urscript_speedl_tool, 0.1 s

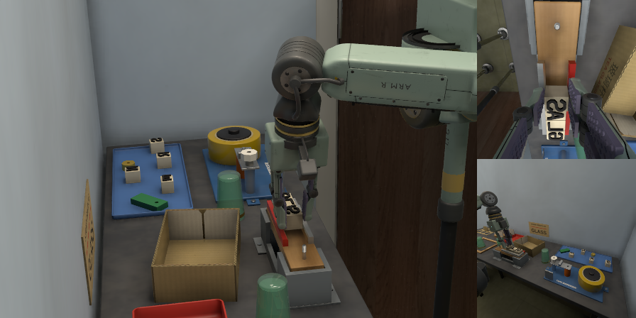R 65 540 1099, -3 98 21, -99 1 -15, 29. Base. Camera 649, -1 38 92, 100 4 0

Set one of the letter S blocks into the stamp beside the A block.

speedl(in_tool([-0.004, -0.001, 0.024, -0.01, 0.00, -0.05]), a=5)
rq_move(214)
set_base([0.000, 0.000, 0.00])
